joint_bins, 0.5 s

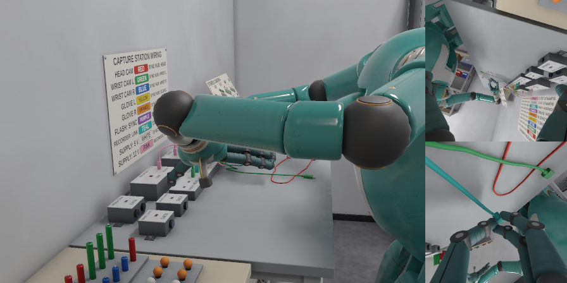R joints 51 58 -42 81 -63 97 12, 390 -226 868, -48 59 -65, -87 -37 31, 0, tips 0 -6 144, 12 14 147, -12 -1 143. L joints 43 81 -28 92 -48 85 28, 411 301 995, -13 -73 -67, 97 6 -25, 126, tips 0 101 126, 12 -102 129, -12 -102 128. Torso joints 473. Base. Camera 209 1140 1275, 24 -94 -24, -97 -24 -3

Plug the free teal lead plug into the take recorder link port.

133 158 150 148 177 154 152 0 128 131 126 128 126 127 128 125 127 128 128 128 128 128 128 128 255 128 128 128 128 128 128 128 128 128 128 128 128 128
